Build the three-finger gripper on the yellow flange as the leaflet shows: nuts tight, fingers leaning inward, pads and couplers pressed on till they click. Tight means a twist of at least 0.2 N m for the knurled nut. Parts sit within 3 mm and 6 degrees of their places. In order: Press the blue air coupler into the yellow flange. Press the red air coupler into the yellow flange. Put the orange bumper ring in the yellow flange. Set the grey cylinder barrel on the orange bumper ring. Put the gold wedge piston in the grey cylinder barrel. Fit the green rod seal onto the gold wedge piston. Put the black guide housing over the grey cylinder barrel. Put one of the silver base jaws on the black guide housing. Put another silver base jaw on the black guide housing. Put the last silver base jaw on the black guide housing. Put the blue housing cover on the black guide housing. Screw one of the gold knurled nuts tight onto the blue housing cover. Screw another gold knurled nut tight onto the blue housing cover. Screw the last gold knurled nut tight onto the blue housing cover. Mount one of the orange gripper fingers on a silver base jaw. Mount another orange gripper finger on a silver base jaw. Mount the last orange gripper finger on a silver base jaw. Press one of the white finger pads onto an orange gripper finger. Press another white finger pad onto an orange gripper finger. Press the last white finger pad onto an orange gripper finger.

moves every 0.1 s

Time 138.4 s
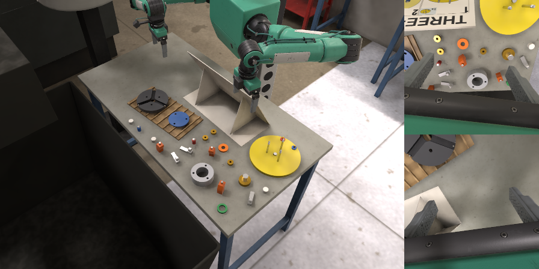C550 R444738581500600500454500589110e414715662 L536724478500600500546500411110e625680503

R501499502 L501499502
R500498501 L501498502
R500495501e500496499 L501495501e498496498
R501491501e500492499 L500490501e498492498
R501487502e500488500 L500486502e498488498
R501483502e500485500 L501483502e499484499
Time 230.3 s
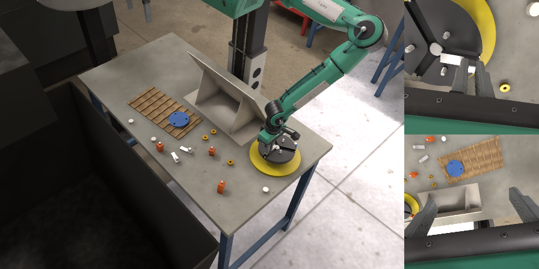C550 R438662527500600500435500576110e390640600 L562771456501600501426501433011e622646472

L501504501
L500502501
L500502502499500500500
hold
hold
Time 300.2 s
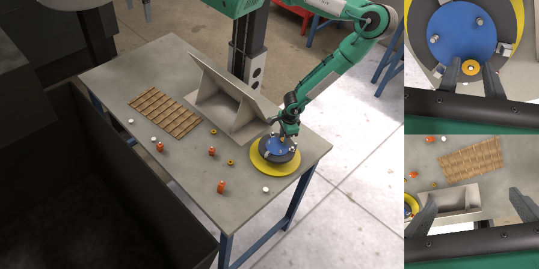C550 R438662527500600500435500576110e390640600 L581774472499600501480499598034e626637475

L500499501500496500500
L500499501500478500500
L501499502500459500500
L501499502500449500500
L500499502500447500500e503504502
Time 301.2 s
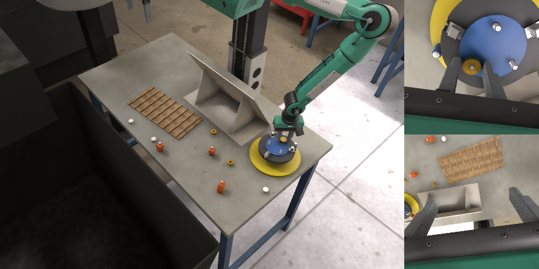C550 R438662527500600500435500576110e390640600 L581774472499600501401499488034e627638476

L500499501500447500500
L500499501500447500500
L500499502500447500500
L500499502501447500500
L500499502501447500500
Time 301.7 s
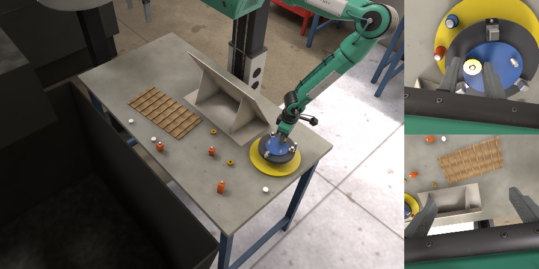C550 R438662527500600500435500576110e390640600 L581774472499600501455500411034e627638476

L500499501500447500500
L500499501500447500500
L500499502500447500500
L501499502500447500500
L501499502501447500500
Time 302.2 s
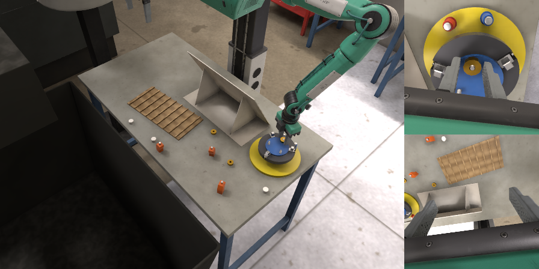C550 R438662527500600500435500576110e390640600 L581774472499600500549501413034e628638477

L500499501501447500500
L500499501500447500500
L500499502500447500500e503504502
L500499502500447500500
L500499502500450500500
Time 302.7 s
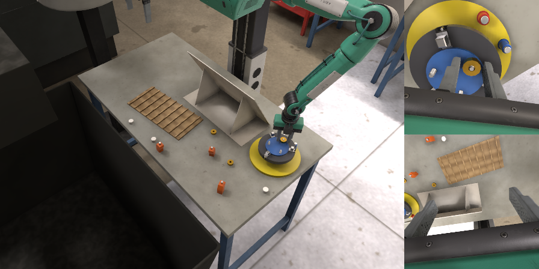C550 R438662527500600500435500576110e390640600 L580774472499600500600501492034e628639477

L501499502500468500500
hold
hold
L500499502500500500500
L500499502500500500466
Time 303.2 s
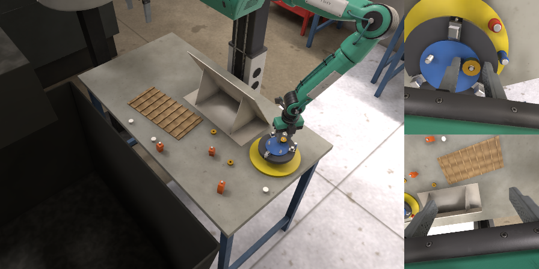C550 R438662527500600500435500576110e390640600 L581774472499600500598501520033e629639477

hold
hold
hold
L500499502500504500500
L500499502500521500500
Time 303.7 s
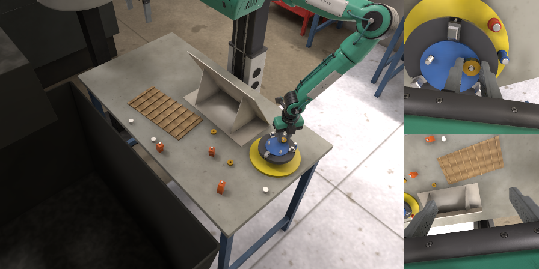C550 R438662527500600500435500576110e390640600 L581774472499600500599501514025e629639477

L500499502500540500500
L500499501500550500500
L500499501500552500500
L500499501499552500500
L500499502499551500500
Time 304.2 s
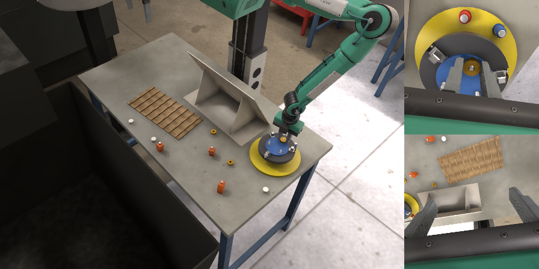C550 R438662527500600500435500576110e390640600 L581774472499600501572501430025e628638477

L499499502499551500500
L499499502499552500500
L499499502499552500500
L499499502499552500500
L499499502499552500500
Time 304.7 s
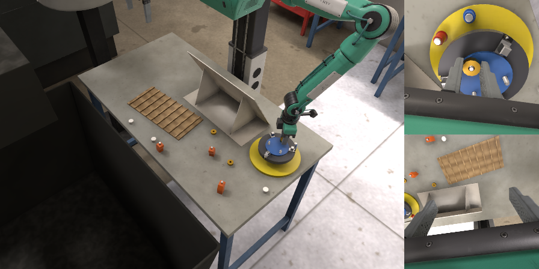C550 R438662527500600500435500576110e390640600 L581774472499600501485501401025e627638476

L499499502499552500500
L499499503499551501500
L499499503499550501500e502503501
L499499503499544500500
L499499503500537500500
